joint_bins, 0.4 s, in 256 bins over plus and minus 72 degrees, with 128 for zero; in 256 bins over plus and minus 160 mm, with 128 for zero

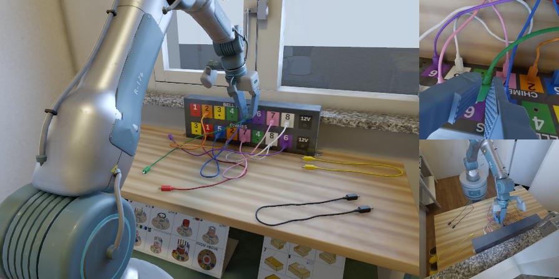R joints -20 37 80 -12 47 22, 702 201 141, 31 -4 -95, -7 100 -7, 10. Torso joints 67. Base. Camera -60 -317 460, 68 61 -40, 66 -75 -3

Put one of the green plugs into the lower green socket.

131 137 135 126 109 106 0 128 128 128 128
